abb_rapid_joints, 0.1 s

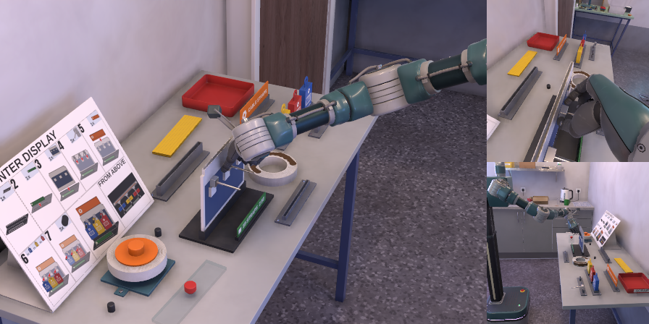R joints 59 8 -75 64 13 -104 153, 668 -65 938, 52 -6 -85, -6 -100 3, 14, tips 15 26 124, 16 67 126, 6 43 70, -10 40 63, -22 40 55. Torso joints 801. Base. Camera 50 1245 1893, 34 -76 -55, -91 -41 0
MoveAbsJ [59.2,7.9,-75.0,64.1,12.9,-103.9,153.1], vmax, fine, tool0;
g_MoveTo 13.8;
Set_thumb [15.1,26.1,124.3];
Set_index [15.7,66.6,125.6];
Set_middle [6.4,43.1,70.1];
Set_ring [-10.2,40.3,62.6];
Set_little [-22.1,40.5,54.9];
Set_torso [801.1];
Set_base [0.0,0.0,0.0];

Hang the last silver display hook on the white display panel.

g_MoveTo 13.7;
Set_thumb [15.3,25.8,124.0];
Set_index [14.7,66.5,125.5];
Set_middle [6.4,43.2,72.5];
Set_ring [-10.2,40.2,64.9];
Set_little [-21.0,39.1,58.4];
Set_base [0.1,-0.2,0.0];
